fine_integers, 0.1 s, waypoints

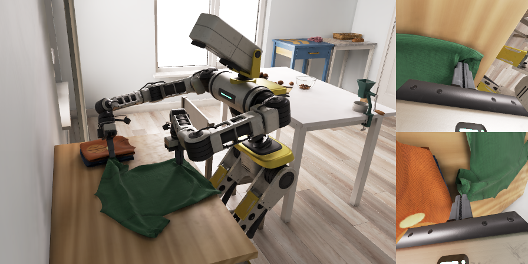R 522 -203 49, 5 56 -83, 2 83 56, 3. L 267 -88 17, -5 -4 -100, -100 -1 5, 2. Base. Camera 803 1041 710, -44 -80 -41, -88 47 3
52169,-20322,4919,491,29645,9059,255,26734,-8792,1719,21934,-21597,-193,203,0,0,0

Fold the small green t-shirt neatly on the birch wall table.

52265,-20319,4951,334,29601,9093,117,26734,-8792,1919,21937,-21583,-145,41,-5,-1,0
